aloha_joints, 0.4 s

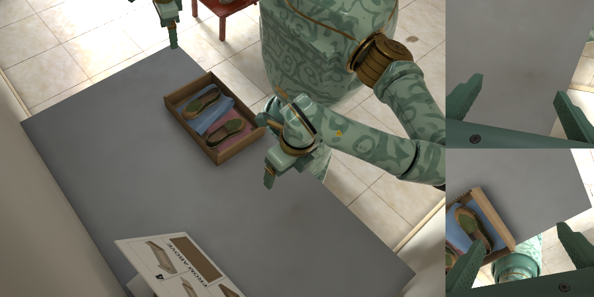R joints 136 61 -104 126 -106 113 -139, 416 -257 209, 0 1 -100, -26 -96 -1, 90. L joints 122 64 -92 120 146 -122 9, 444 285 198, 0 0 -100, -100 0 0, 90. Torso joints 210. Base. Camera 801 499 926, -33 -41 -85, -80 60 2
[2.131, 1.109, -1.601, 2.090, 2.547, -2.124, 0.160, 0.82, 2.376, 1.073, -1.820, 2.191, -1.858, 1.966, -2.423, 0.82, 0.210, 0.000, 0.000, 0.000]

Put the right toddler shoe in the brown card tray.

[2.148, 1.107, -1.603, 2.096, 2.569, -2.134, 0.175, 0.82, 2.452, 1.161, -1.859, 2.138, -1.910, 2.078, -2.527, 0.82, 0.210, 0.000, 0.000, 0.000]
